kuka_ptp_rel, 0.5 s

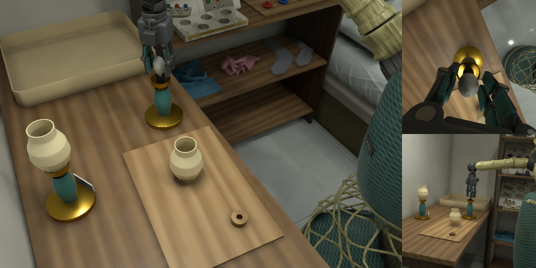R joints 133 30 52 89 -53 -81 146, 792 -148 999, -1 -1 -100, -98 21 0, 47. Torso joints 438. Base. Camera 611 720 1597, 5 -71 -70, -100 -7 0

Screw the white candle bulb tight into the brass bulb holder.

PTP_REL {A1 -3.23, A2 2.15, A3 5.90, A4 -0.13, A5 -3.94, A6 -3.31, A7 -32.36}
SET_torso({t1 -1.3})
